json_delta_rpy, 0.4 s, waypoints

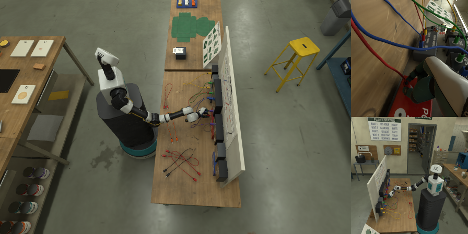R 695 -325 56, 72 -29 -64, 38 93 0, 3, tips 15 33 124, 16 58 126, 7 45 63, -10 43 56, -22 42 51. Base. Camera 251 -1034 1562, 10 46 -88, 96 -29 -5

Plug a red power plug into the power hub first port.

{"arm": {"position": {"x": 2.1, "y": -1.2, "z": 1.6}, "rotation": {"roll": -0.2, "pitch": 0.8, "yaw": 0.2}, "grip": 0.00, "thumb": {"thumb_x": 5.5, "thumb_y": 34.2, "thumb_z": -16.3}, "index": {"index_x": 6.6, "index_y": -35.2, "index_z": -19.4}, "middle": {"middle_x": -0.1, "middle_y": -0.5, "middle_z": 0.2}, "ring": {"ring_x": -0.3, "ring_y": -0.6, "ring_z": 0.3}, "little": {"little_x": 0.3, "little_y": 0.0, "little_z": -0.1}}, "base": {"forward": -0.1, "left": 0.1, "turn_left": 0.0}}
